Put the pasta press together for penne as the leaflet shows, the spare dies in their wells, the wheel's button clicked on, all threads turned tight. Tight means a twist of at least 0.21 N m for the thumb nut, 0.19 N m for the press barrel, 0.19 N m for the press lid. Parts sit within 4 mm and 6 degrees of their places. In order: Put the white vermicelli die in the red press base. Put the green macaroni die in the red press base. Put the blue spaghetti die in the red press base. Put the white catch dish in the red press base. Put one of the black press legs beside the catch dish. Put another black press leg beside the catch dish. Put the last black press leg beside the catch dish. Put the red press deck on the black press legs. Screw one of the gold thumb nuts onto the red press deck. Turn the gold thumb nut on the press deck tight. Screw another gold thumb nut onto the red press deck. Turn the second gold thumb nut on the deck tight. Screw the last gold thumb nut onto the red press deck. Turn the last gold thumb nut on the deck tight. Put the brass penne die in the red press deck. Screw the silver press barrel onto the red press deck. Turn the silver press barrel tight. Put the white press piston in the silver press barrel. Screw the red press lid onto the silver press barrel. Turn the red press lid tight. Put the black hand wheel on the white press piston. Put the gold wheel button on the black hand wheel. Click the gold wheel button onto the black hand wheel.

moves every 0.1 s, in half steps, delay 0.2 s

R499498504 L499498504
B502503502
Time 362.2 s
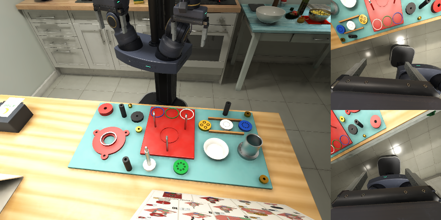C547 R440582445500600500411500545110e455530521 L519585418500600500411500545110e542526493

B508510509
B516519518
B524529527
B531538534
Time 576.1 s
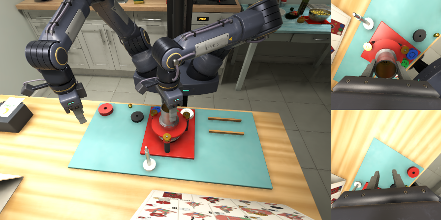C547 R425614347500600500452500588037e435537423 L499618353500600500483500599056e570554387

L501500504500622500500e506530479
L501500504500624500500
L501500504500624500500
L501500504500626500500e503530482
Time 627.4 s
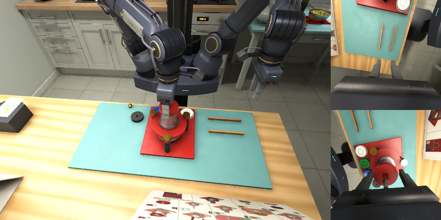C547 R499612353500600500504500400076e452538415 L573606364500600500503500600028e597531437

R498498502500426498500
R498498502500472498500
hold
R500498502498500500500
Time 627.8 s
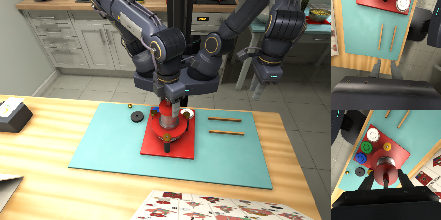C547 R499612353500600501555500417065e449540413 L573606364500600500503500600028e597531437

hold
hold
R500498502500550500500
R500498502500600500500
R500498502498624500500
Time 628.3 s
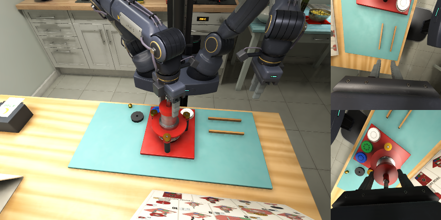C547 R499612353500600501545500411065e450539413 L573606364500600500503500600028e597531437

R500498502500626500500
R500498502500624500500
R500498502500624500500
R500498502500624500500
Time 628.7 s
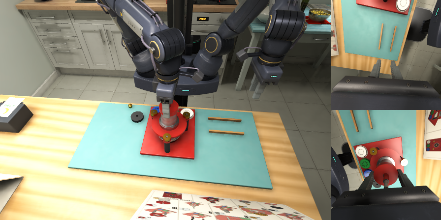C547 R499612353500600500459500409065e455537416 L573606364500600500503500600028e597531437

R500498502500622500500
R500498502500626500500
R500498502500624500500
R500498502500624500500
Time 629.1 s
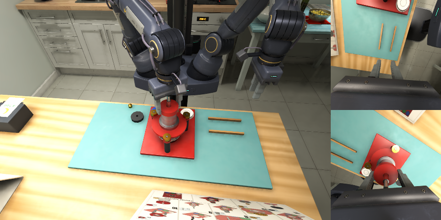C547 R499612353500600500403500476065e460534419 L573606364500600500503500600028e597531437

R498498502500624500500
R498498502500626500500
R498498502500624500500
R498498502500624500500
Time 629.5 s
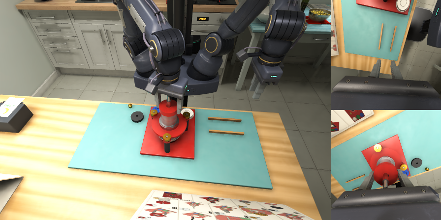C547 R499612353500600500421500561065e465533422 L573606364500600500503500600028e597531437

R498498502500626500500
R498498502500626500500
R498498502500624500500
R498498502500622500500
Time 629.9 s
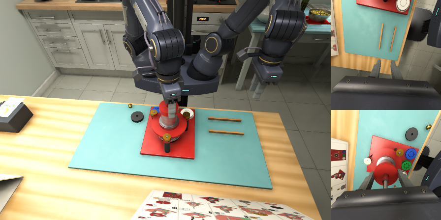C547 R499612353500600500499500600065e472532424 L573606364500600500503500600028e597531437

R498498502500618500511
R498498502500574500500
R497498504500528500500
hold
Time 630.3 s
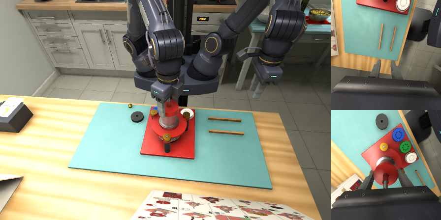C547 R499612353500600500568500573065e478532426 L573606364500600500503500600028e597531437

hold
R500498502
hold
hold
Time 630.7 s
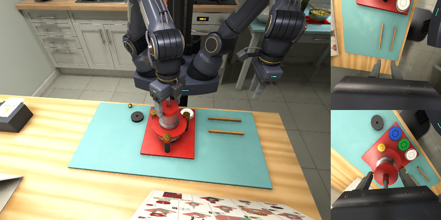C547 R499612353500600500569500572076e478532427 L573606364500600500503500600028e597531437

hold
R497500504500450500500
R497500504500400500500
R498498502500376500500
R498498502500378500500
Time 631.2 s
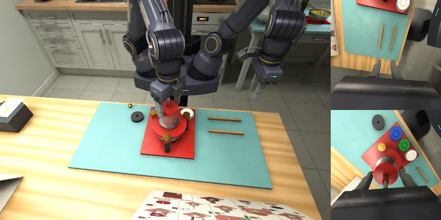C547 R499612353500600500550500586076e475532426 L573607364500600500503500600028e597531437

R500498502500374500500
R499498504500374500500
R500498502500374500500
R498498502500374500500
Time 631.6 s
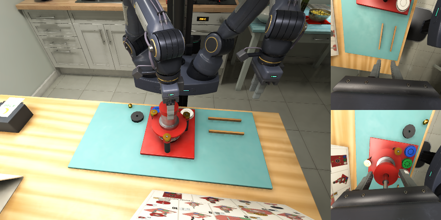C547 R499612353500600500476500597076e470532424 L573606364500600500503500600028e597531437

R498498502500376500500
R497498504500374500500
R497500504500374500500
R498500502500376500500
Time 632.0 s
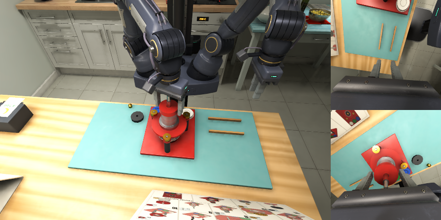C547 R499612353500600500405500530076e462534420 L573606364500600500503500600028e597531437

R498498502500376500500
R500498502500378500500
R500500502500378500500
R499500504500374500500
